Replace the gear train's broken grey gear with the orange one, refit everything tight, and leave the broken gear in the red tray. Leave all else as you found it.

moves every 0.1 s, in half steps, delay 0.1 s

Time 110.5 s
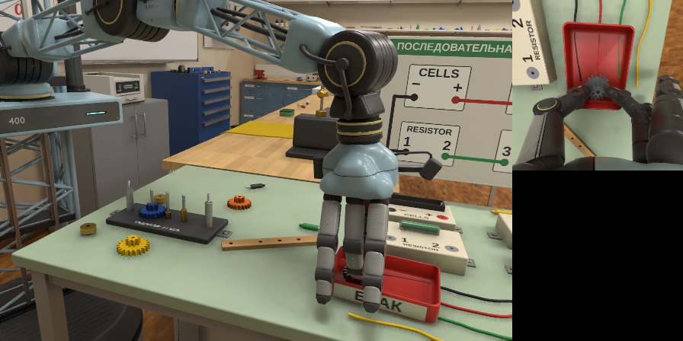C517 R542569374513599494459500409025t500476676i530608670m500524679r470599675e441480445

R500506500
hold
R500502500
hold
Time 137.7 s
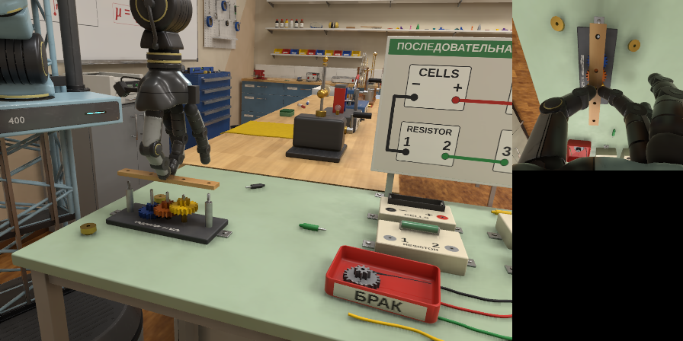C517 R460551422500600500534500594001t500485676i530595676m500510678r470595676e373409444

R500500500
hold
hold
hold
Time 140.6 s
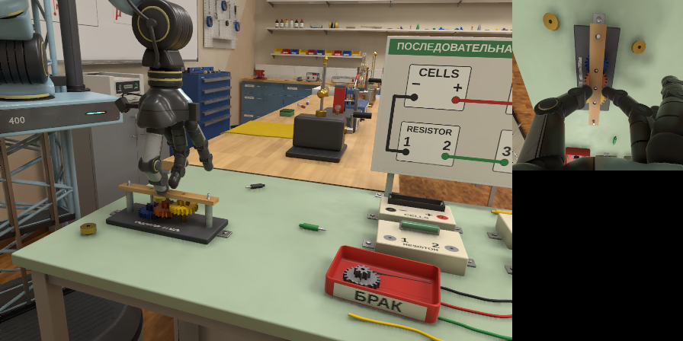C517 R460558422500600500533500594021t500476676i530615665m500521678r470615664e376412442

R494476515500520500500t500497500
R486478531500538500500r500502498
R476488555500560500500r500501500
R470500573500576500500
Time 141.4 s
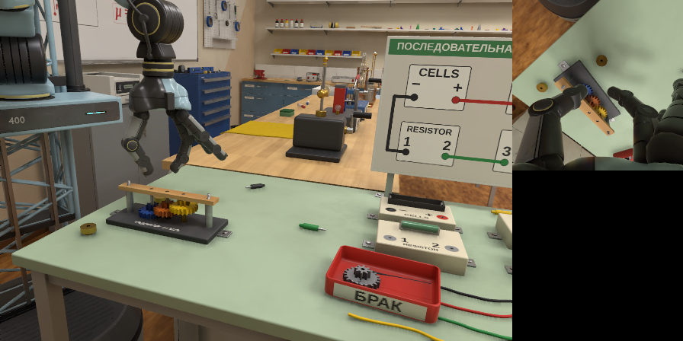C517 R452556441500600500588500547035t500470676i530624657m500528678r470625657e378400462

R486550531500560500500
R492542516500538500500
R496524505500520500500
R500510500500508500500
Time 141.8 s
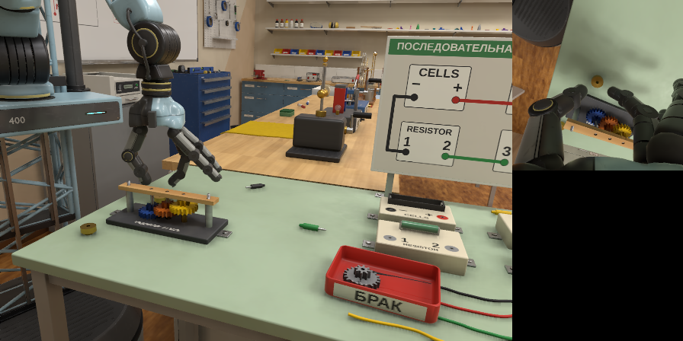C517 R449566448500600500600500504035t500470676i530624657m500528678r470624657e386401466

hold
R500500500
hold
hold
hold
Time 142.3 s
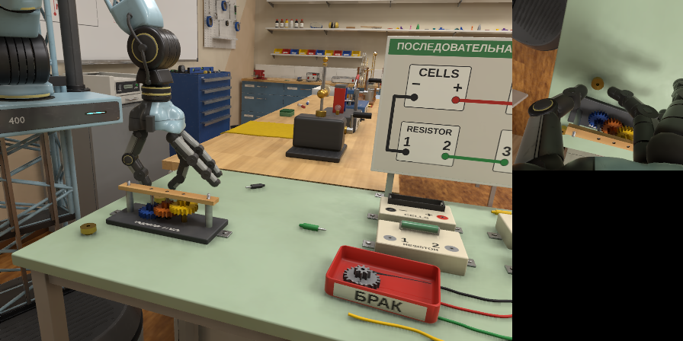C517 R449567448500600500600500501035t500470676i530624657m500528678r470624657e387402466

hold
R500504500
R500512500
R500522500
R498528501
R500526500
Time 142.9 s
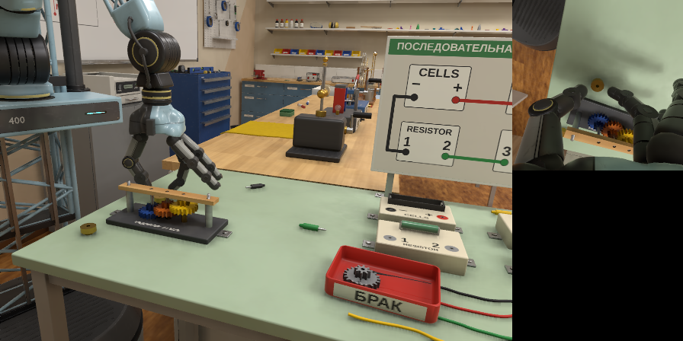C517 R449570448500600500600500501035t500470676i530624657m500528678r470624657e389403465

R499520498
R500512500
R500506500
hold
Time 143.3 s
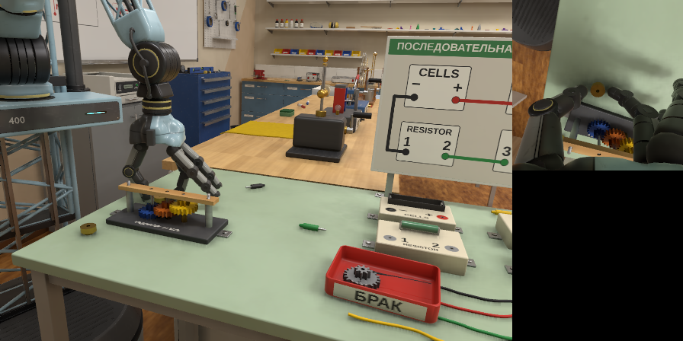C517 R449574448500600500600500501035t500470676i530624657m500528678r470624657e392406463

hold
hold
Rt500504500m500496500
Rt500506500m500494500
Rm500494500
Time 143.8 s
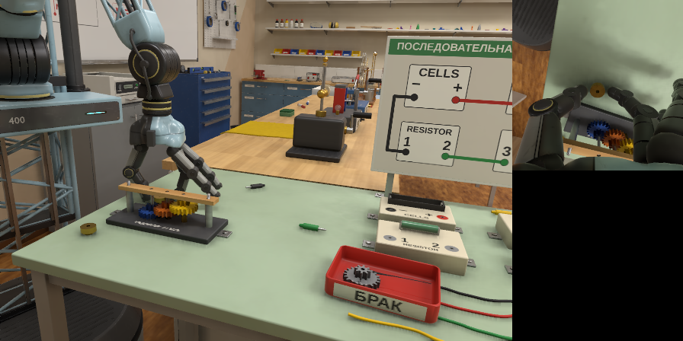C517 R449575448500600500600500501034t500470676i530624657m500527678r470624657e392406463

Rt500505500m500494500
Rt500501500m500498500
Rt500504499i500499501m500494498
Rt500507498i500497503m500489496r500496504
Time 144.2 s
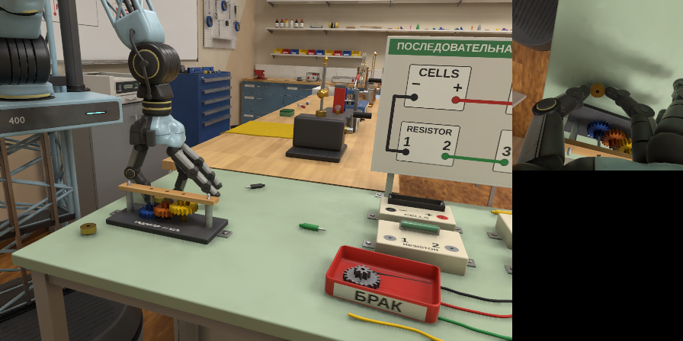C517 R449574448500600500600500501024t500475676i530624657m500523679r470624657e392406463

Rt500509497i500493506m500486495r500491507
R500496500i500492506m500487495r500491507
R500488500t500510497i500492506m500486495r500492506
R500474500500486500500i500492506r500492505
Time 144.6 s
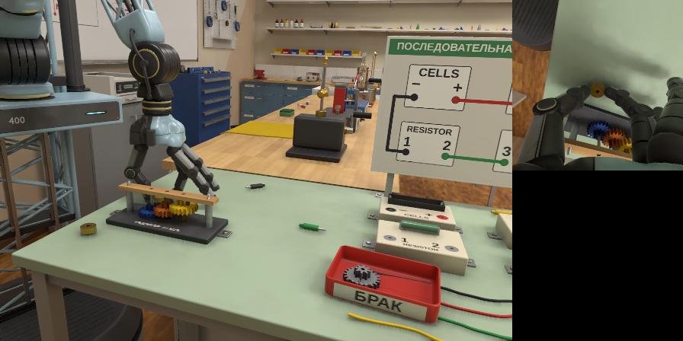C517 R449574448500600500600500501022t500476676i530617663m500521678r470616664e392406463

R503460498500464500500i500492505r500492505
R507452492500442500500i500492505r500492505
R514448485502424499500i500492505r500492505e447492472
R520448477503414500500i500492504r500492505
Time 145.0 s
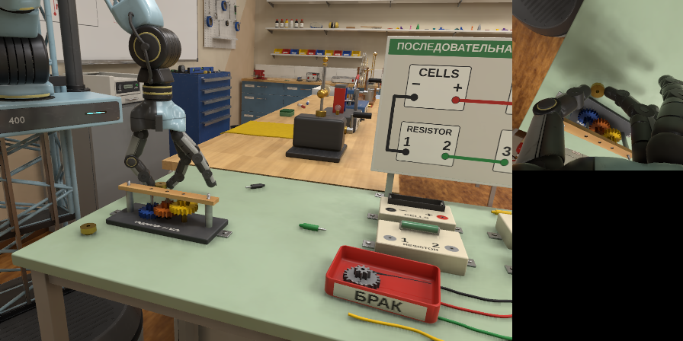C517 R450565447500600499595500532022t500476676i530607669m500521678r470606670e386402463

R526452468501410502500i500492504r500492504
R531458464500410500500i500493504
R536466461502412499500
R538472457502412499500i500495503r500497501
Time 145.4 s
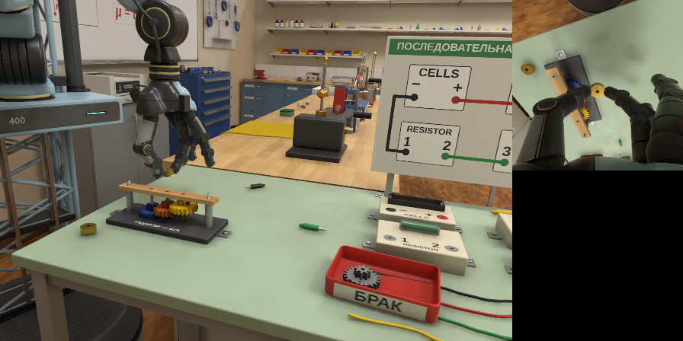C517 R456555441500600500554500584022t500476676i530598674m500521678r470597675e377403456

R542480456500412500500
R542484456500412500500
R544488455502410499500
R541492452502410499500
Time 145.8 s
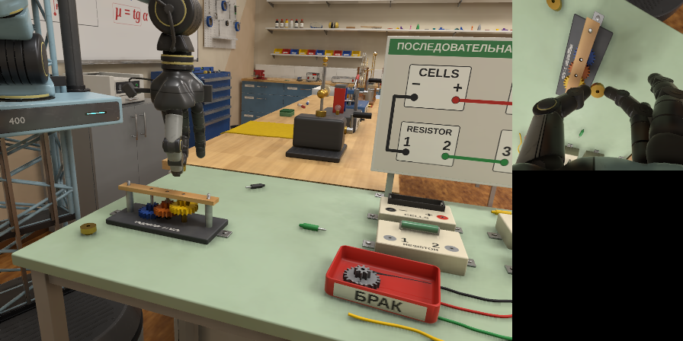C517 R464551432500600500491500600022t500476676i530595676m500521678r470595676e374410443

R542494453499412498500e495554434
R542496456499414498500
R541498454499416498500
R538502457499420498500
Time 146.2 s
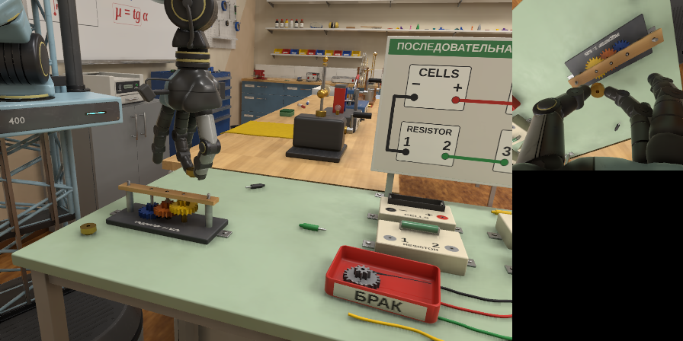C517 R473550422500600500432499573022t500476676i530594677m500521678r470595676e373421429

R536506461500426500500
R527512472500442500500
R518520484499462498500
R508516494499480498500
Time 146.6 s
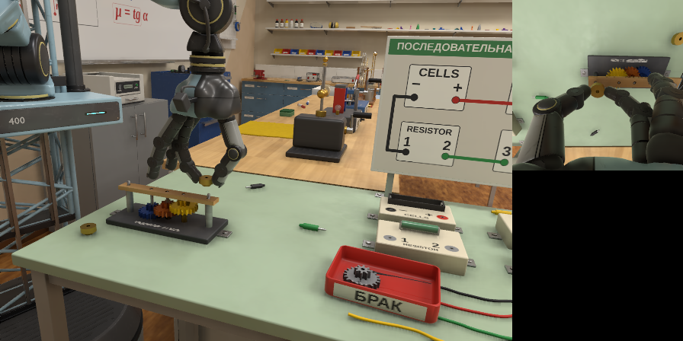C517 R479552414499600501405499533022t500476676i530594677m500521678r470595676e375433420

hold
hold
hold
hold
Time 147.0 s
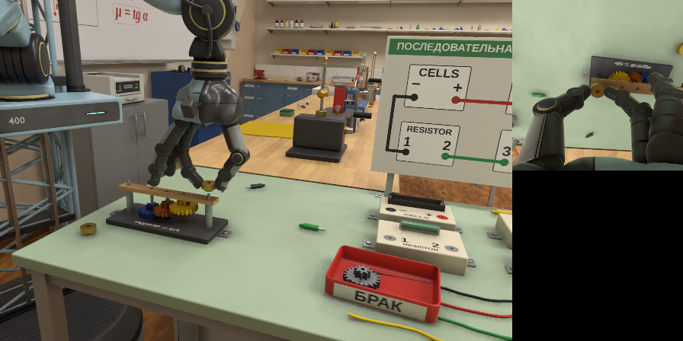C517 R480553414500600500404500527022t500476676i530594677m500521678r470595676e376435418

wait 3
R498502501
R500504503
R500504503
R500504503
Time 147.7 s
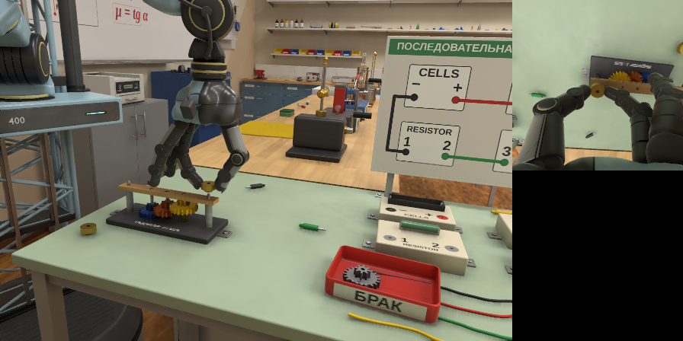C517 R480554414500600500404500527022t500476676i530594677m500521678r470595676e376435418

R500506503
R500508500
R500508500
R500506500
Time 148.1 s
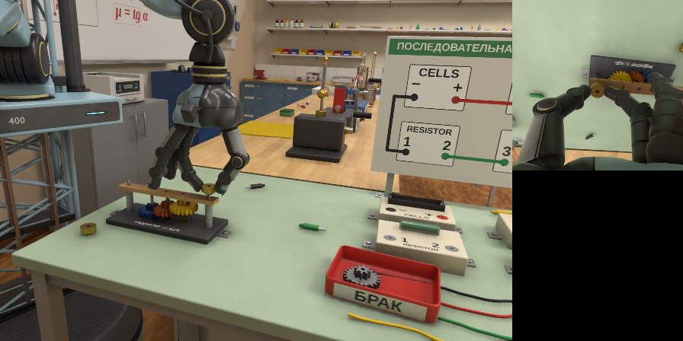C517 R480556414500600500404500527022t500476676i530594677m500521678r470595676e376435418

R500506500
R500506500
hold
hold
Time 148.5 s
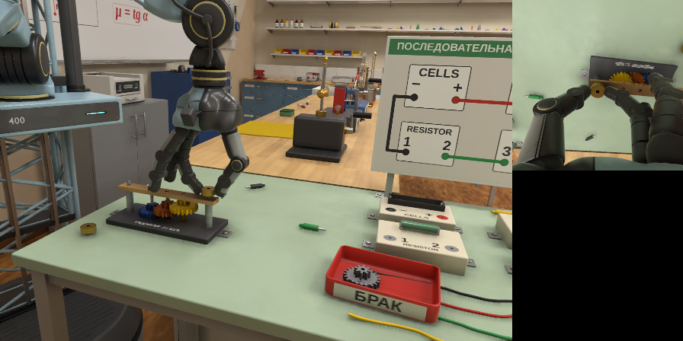C517 R480557414500600500404500527022t500476676i530594677m500521678r470595676e377436418

R500502500500508500500
R500502500500520500500
R500502500500548500500t500510497m500485495
R500502500500576500500e512478523
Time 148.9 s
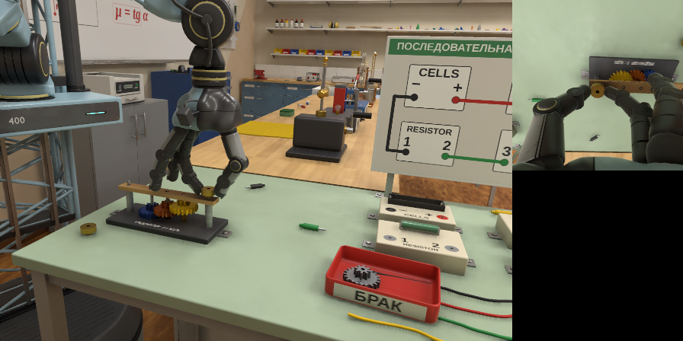C517 R480557414500600500407500538022t500476676i530594677m500521678r470595676e377435418

R500502500500592500500
R500502500500594500500t500510496
R498502501500594500500
R498502501498592501500
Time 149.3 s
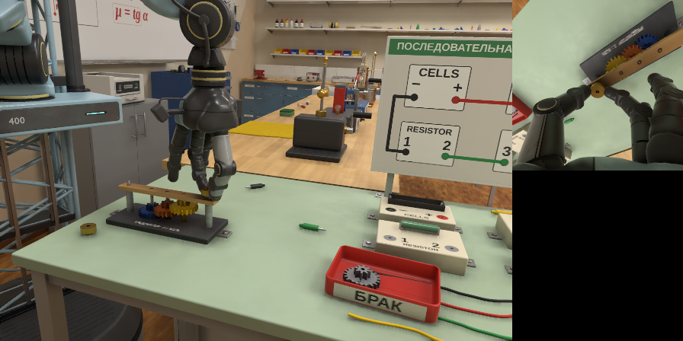C517 R480557414500600500451500587021t500476676i530594677m500521678r470595676e380430424

R500502503498592501500
R501502502500594500500
R500502500500596500500e520482530
R498502501500596500500
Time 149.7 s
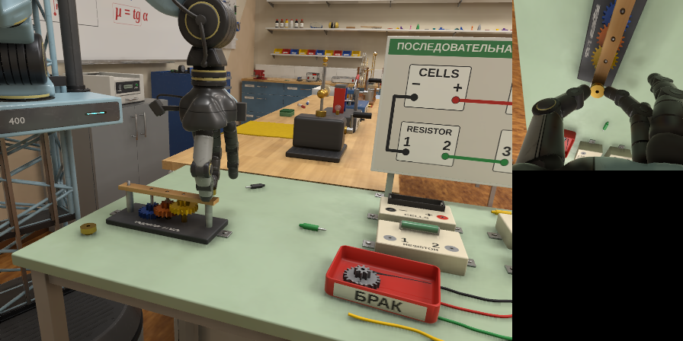C517 R480557414501600500518500598021t500476676i530594677m500521678r470595676e385424433

R498502501500596500500
R498502501500596503500
R500502503500596503500
R500502503498596501500
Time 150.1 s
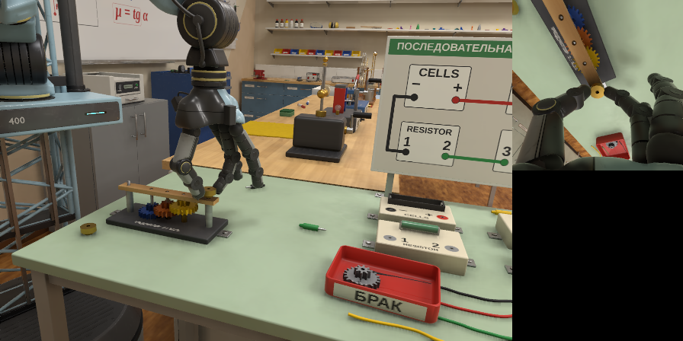C517 R480557414500600500579500562021t500476675i530594677m500521678r470595676e390420440

R500502503500596500500
R498502501500596500500
R498502501498596501500
R500504503498598501500
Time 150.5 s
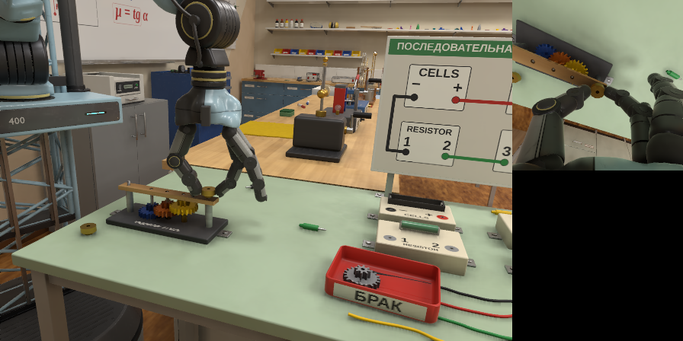C517 R480557414500600500600500495022t500476675i530594677m500521678r470595676e395417448

R500504503500598500500
R500502503500596500500e522496529
R500504503500596503500
R501504502500596503500
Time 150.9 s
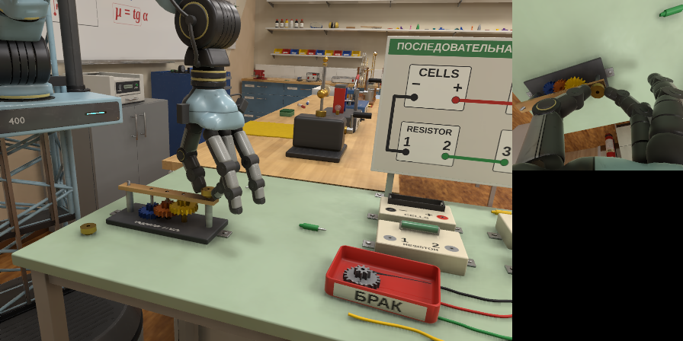C517 R480557414500600500571500430022t500476675i530594677m500521678r470595676e401415456

R501504502498596501500
R500504503500596500500
R501504502500596500500
R501504502498596501500
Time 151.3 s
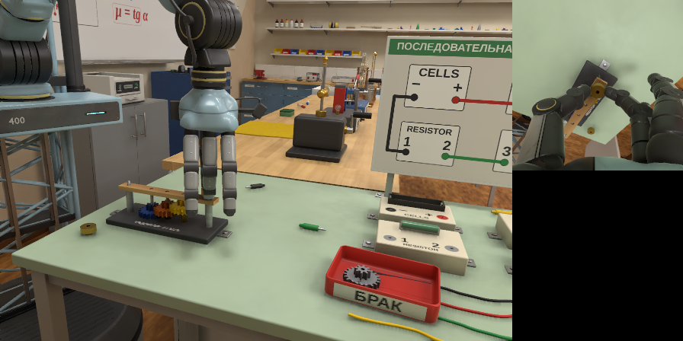C517 R480557414500600500507500400021t500476675i530594677m500521678r470595676e406414463

R501504502498596501500
R501504502498596501500
R501504502500596500500
R501504502500596500500
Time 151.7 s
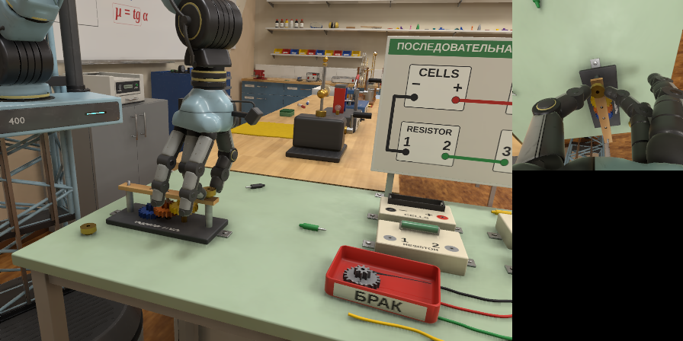C517 R480556414500600500440500420021t500476675i530594677m500521678r470595676e411414471

R501504502498596501500e524508529
R501504502500598503500
R500504500500598500500
R500504500498596501500
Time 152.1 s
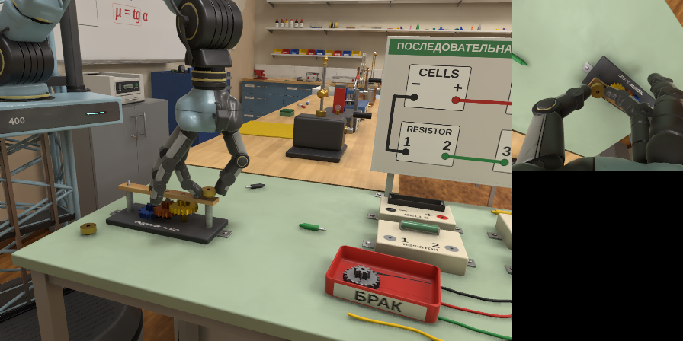C517 R480557414500600500402500481021t500476675i530594677m500521678r470595676e416416477

R500504500498596501500
R500504500498596501500
R500504500498592501500
R500504500500560500500
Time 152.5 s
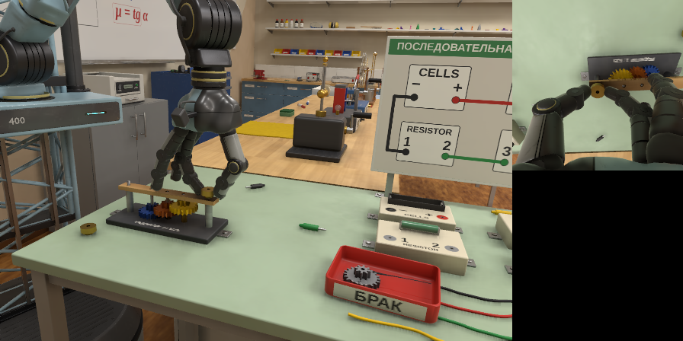C517 R480556414500600500413500550021t500476675i530594677m500521678r470595676e422418485

R500504500500522500500
hold
hold
Rt500505498m500491497
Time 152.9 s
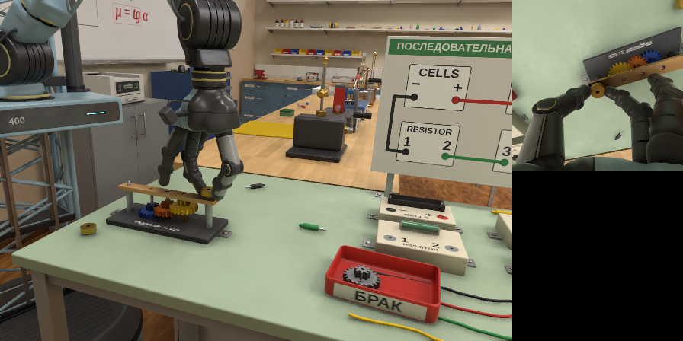C517 R480557414501600500424501565021t500476675i530594677m500521678r470595676e424419488

R500504500501494502500t500501500m500499500
R500504500501486502500t500499500m500501500
R500504500500474500500
R498504501500444500500t500499500
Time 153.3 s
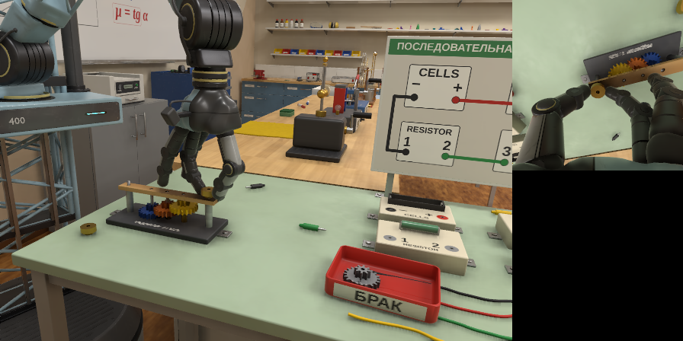C517 R480557414500600500420500560025t500475675i530594677m500523678r470595676e424419488

R498502501502418499500t500499500m500500499
R499500498502406499500t500496500m500503500
R500498500502402499500t500495500m500504500
R501498502502402499500t500497500m500503500
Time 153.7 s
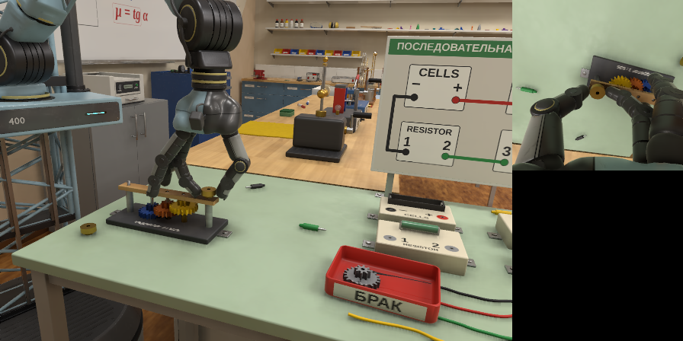C517 R480557414500600500400500505029t500473676i530594677m500525678r470595676e420417482

R500500500502404499500t500499500i500515492m500502500r500514493
R499500498502404499500i500520489r500517491
R500498500502402499500i500523486r500516490e470492460
R500498500502400499500i500515489r500516489
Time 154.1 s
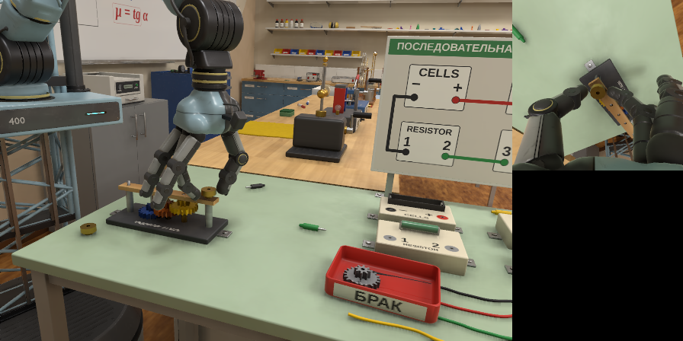C517 R480557414500600500422500437033t500471676i530610668m500527678r470608669e415416475

R500500500502400499500i500510492r500513490
R500500500502400499500i500506495r500509493
R500500500502400499500r500503497
R497500500502402499500i500501499r500505496
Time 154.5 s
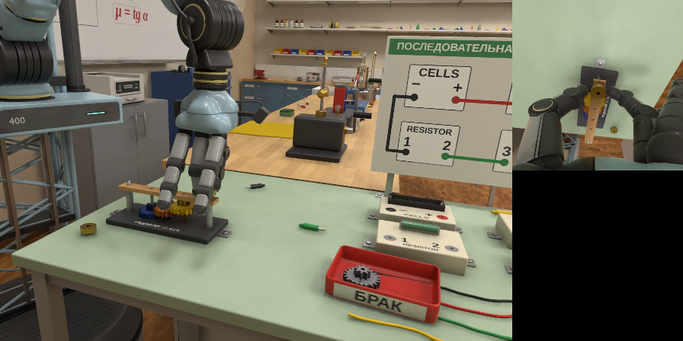C517 R480557414500600500486500401033t500471676i530624658m500527678r470621660e409415467

R498500501502402499500
R500498500502400499500r500502498
R500498500502400499500i500502498
R499500498500402500500
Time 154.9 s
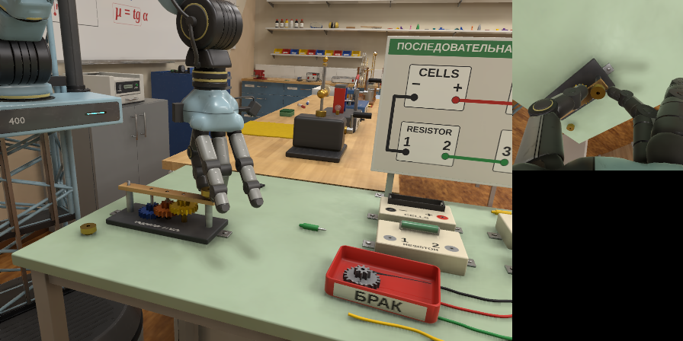C517 R480557414500600500557500418033t500471676i530622659m500527678r470625657e404415460

R499500498500404500500e474506459
R500500500502406499500i500503497
R499500498502406499500
R498500501502404499500
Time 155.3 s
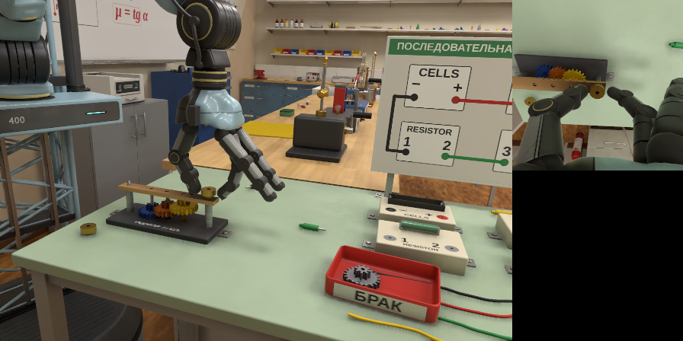C517 R480557414500600500597500476033t500471676i530622659m500527678r470624657e398416452

R501500502501404502500
R499500498501404502500
R500500500502404499500
R500498500502406499500
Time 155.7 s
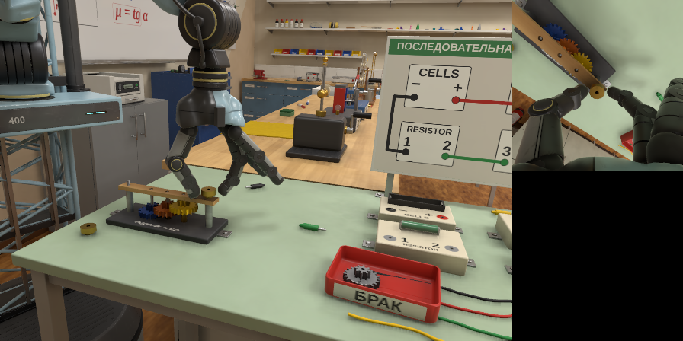C517 R480557414499600500588501547033t500471676i530622659m500527678r470624657e394418444

R500500500502406499500
R500500500500404500500e472522459
R499500498500404500500
R499500498502404499500
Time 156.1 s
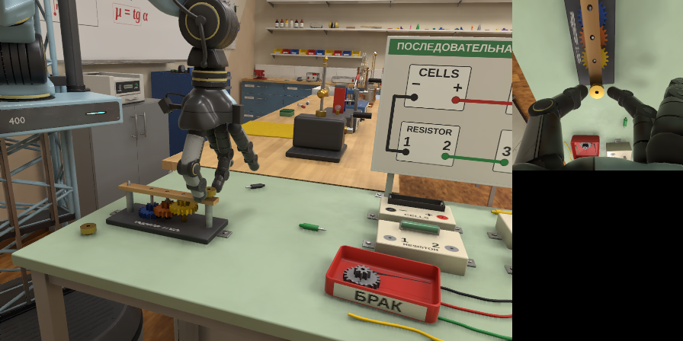C517 R480557414500600500536501593033t500471676i530622659m500527678r470624657e388422436

R502498499502404499500
R500500500500406500500
R500500500500406500500
R500500500502406499500
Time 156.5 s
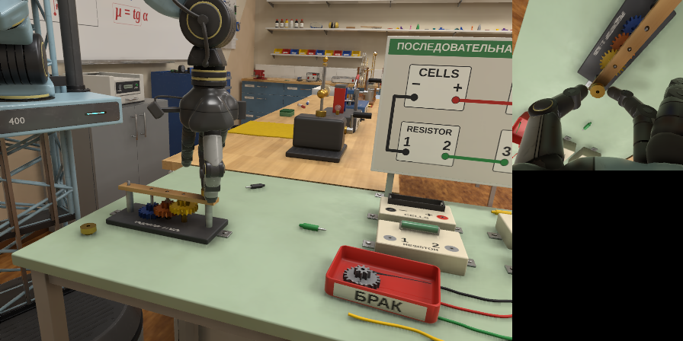C517 R480557414500600500466500594033t500471676i530622659m500527678r470624657e383427428

R499500498502408499500
R500500500500408500500
R501500502500408500500e480534463
R500500500500426500500
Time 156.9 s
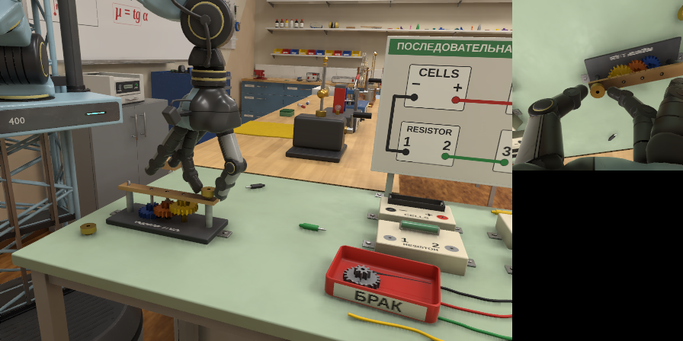C517 R480557414500600500414500550033t500471676i530622659m500527678r470624657e378433421

R499500498500462500500
hold
hold
hold
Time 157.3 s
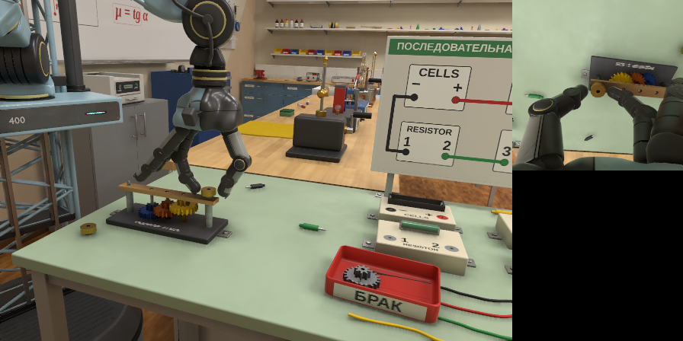C517 R480557414500600500404500526033t500471676i530622659m500527678r470624657e376437417

hold
R500500500500502500500t500501500i500503498m500498500
R500500500500504500500t500504500m500495500
R500500500500506500500m500495500
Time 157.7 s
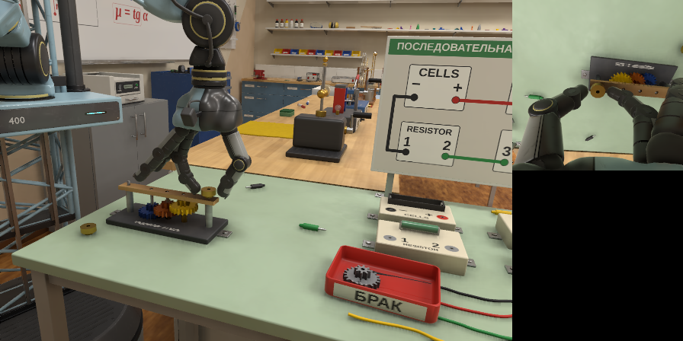C517 R480557414500600500404500528032t500471676i530623658m500527678r470624657e376437417

R500500500500506500500t500504500m500495500
R500500500500508500500t500504500m500499500
R500500500500518500500t500504501
R500500500500546500500t500501500m500496499
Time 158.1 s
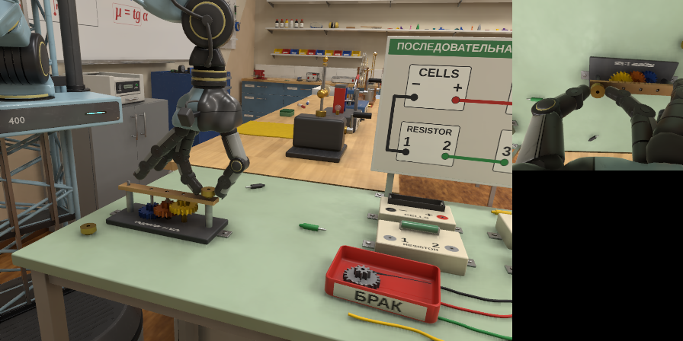C517 R480557414500600500406500534025t500475676i530625657m500523678r470624657e377436418

R500500500500576500500t500504498i500496504m500489496r500496503
R498500501500590500500t500508497i500493506m500484495r500493506
R500500500500592500500t500509497i500493506m500484495r500492506
R500500500500592500500t500509497i500492506r500492506e520474533
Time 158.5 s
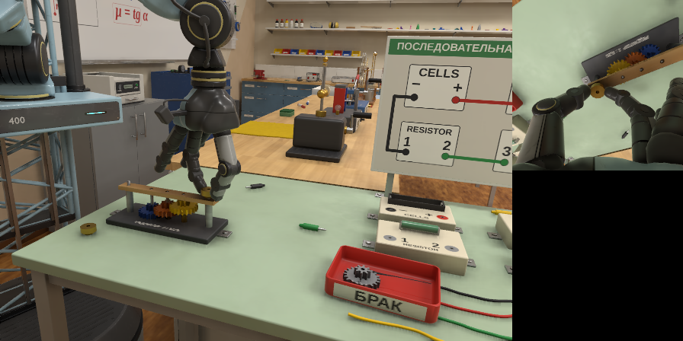C517 R480557414500600500438500578022t500476676i530620661m500521678r470620661e379431423

R500500500498594501500i500492506r500492506
R500500500498596501500i500492506r500492505
R500500500498596501500i500492505r500492505
R500500500500596500500i500492505r500492505e521480534
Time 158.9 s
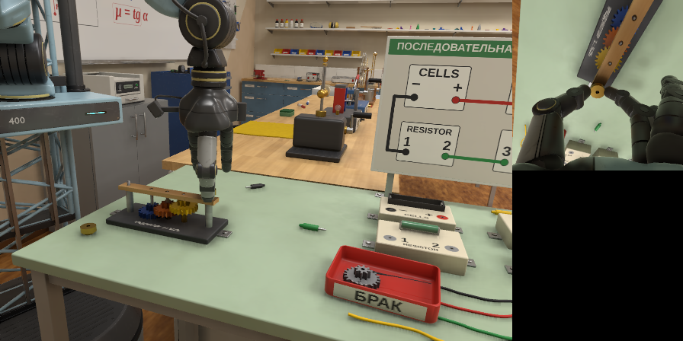C517 R480557414500600500504500600022t500476676i530611668m500521678r470609668e384425431

R500500500500596500500i500492505r500492505
R500500500498596501500i500492504r500492505
R501500502498596501500i500495503r500493504
R500500500498596501500
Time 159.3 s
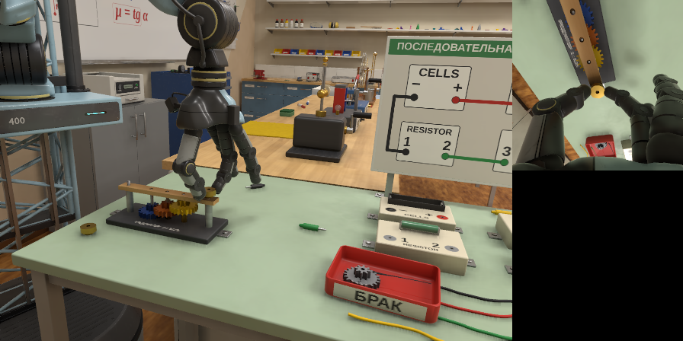C517 R480557414500600500568500573022t500476676i530600674m500521678r470600674e389421439

R500500500500596500500i500497501r500498501
R500502500500596500500i500498501
R498502501498596501500e521490532
R498502501498596501500i500498501r500499500
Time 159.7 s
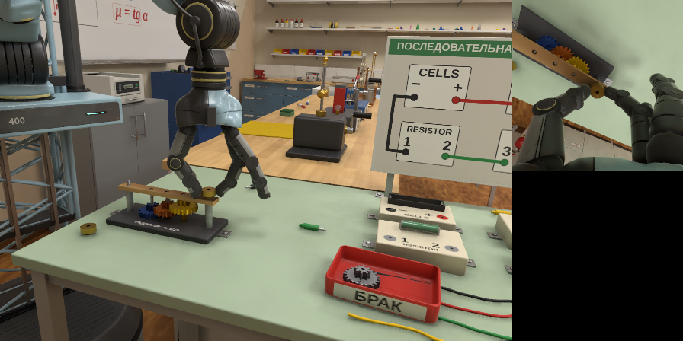C517 R480557414500600500600500510022t500476676i530598675m500521678r470597676e395417447

R500502500498596501500
R498502501498596501500
R498502501500596500500r500498500
R498502501500596500500
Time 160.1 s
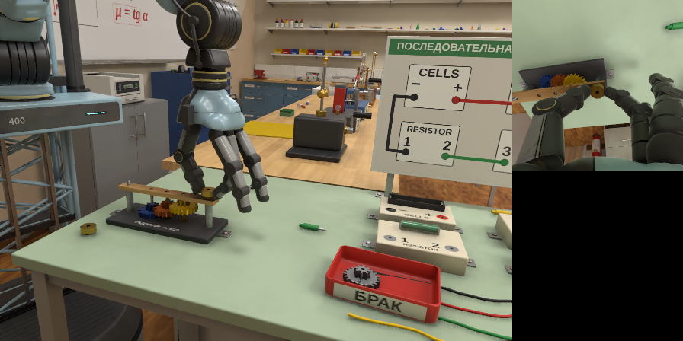C517 R480557414500600500581500442022t500476676i530596676m500521678r470596676e400415454

R500502500498596501500
R501502502498596501500
R500502503500596500500
R500502503500596500500
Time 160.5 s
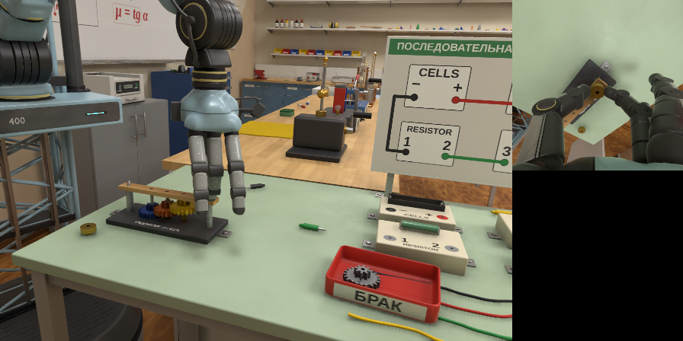C517 R480557414500600500523500403022t500476676i530596676m500521678r470594676e405414462

R501502502500596503500
R501502502500598503500
R501502502498600501500e523502530
R500502503498598501500
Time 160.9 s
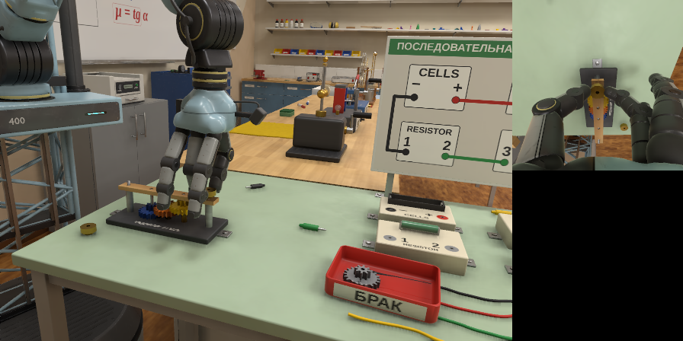C517 R480557414500600500452500412022t500476676i530596676m500521678r470594676e411415469

R501502502500596500500
R501502502498596501500
R500502500498596501500
R501502502498596501500
